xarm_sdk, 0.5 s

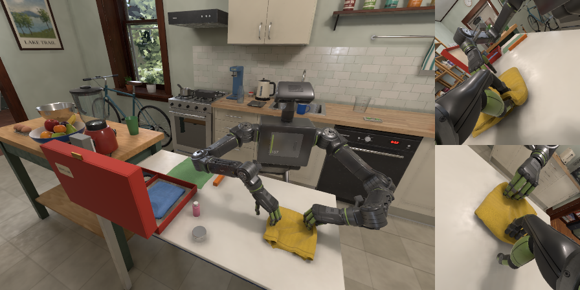R 463 -104 834, -1 -5 -100, 33 94 -5, 48, tips 15 15 124, 21 79 125, 4 78 125, -13 79 122, -28 81 109. L 461 74 826, -13 -35 -93, 30 87 -38, 2, tips 15 -35 124, 21 -52 126, 6 -52 126, -13 -45 120, -28 -49 109. Base. Camera 1088 -211 1469, -88 -14 -45, -17 99 1
right.set_servo_cartesian([462.8, -104.1, 833.9, -177.0, 0.6, 160.6])
right.set_gripper_position(429)
right.move_thumb(15.0, 15.1, 124.0)
right.move_index(20.7, 78.7, 125.0)
right.move_middle(4.1, 78.3, 124.8)
right.move_ring(-12.6, 78.9, 121.6)
right.move_little(-27.5, 80.9, 109.0)
left.set_servo_cartesian([461.1, 73.7, 825.9, -157.9, -0.2, 160.7])
left.set_gripper_position(22)
left.move_thumb(15.0, -34.6, 123.7)
left.move_index(21.4, -52.0, 126.2)
left.move_middle(6.4, -52.3, 126.3)
left.move_ring(-12.6, -44.7, 120.3)
left.move_little(-27.8, -49.0, 109.2)
base.move(0.0, 0.0, 0.0)

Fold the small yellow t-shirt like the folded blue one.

right.set_servo_cartesian([470.9, -101.7, 872.8, -176.8, 0.4, 160.6])
right.set_gripper_position(425)
right.move_thumb(14.9, 15.2, 124.0)
right.move_index(20.6, 78.8, 124.9)
right.move_middle(4.1, 78.4, 124.8)
right.move_ring(-12.5, 79.0, 121.7)
right.move_little(-27.2, 80.4, 108.8)
left.set_servo_cartesian([461.1, 73.7, 825.4, -157.8, -0.1, 160.7])
left.set_gripper_position(0)
left.move_thumb(20.8, -77.1, 99.2)
left.move_index(17.8, -23.7, 110.5)
left.move_middle(4.6, -37.8, 117.9)
left.move_ring(-11.5, -41.2, 118.4)
left.move_little(-27.6, -49.7, 109.2)
base.move(0.0, -0.1, 0.0)
